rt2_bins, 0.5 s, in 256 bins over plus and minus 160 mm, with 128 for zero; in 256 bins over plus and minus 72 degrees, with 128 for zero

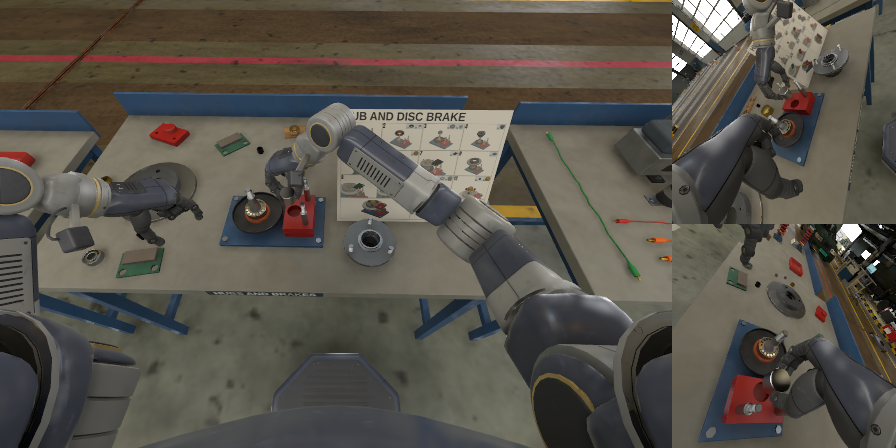R 522 120 146, 0 -1 -100, 35 93 0, 29, tips 16 24 124, 24 69 125, 7 67 125, -10 43 56, -22 42 51. L 380 312 208, 1 0 -100, -71 71 0, 45, tips 15 -6 125, 15 -88 126, 6 -44 74, -10 -40 66, -21 -39 60. Base. Head 0 57. Camera 104 2 653, 54 0 -84, 0 -100 0

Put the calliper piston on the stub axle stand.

0 134 125 88 128 128 128 216 128 128 128 128 128 128 128 128 128 128 128 128 128 128 128 128 128 128 128 128 128 136 128 128 128 128 128 128 128 128 128 128 128 128 128 128 128 128 128 128 128 128
